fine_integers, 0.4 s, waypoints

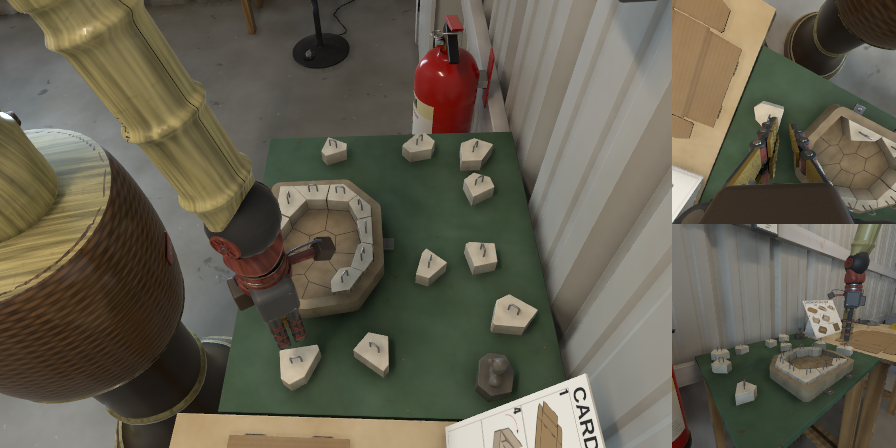R 379 -216 93, 0 2 -100, -21 98 2, 18. Base. Camera 436 -567 780, 7 60 -80, 97 -23 -9
37864,-21557,9260,-3285,31214,254,1801,0,0,0

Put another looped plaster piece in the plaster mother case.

37884,-24669,7770,1834,31392,61,1800,-4,-3,0
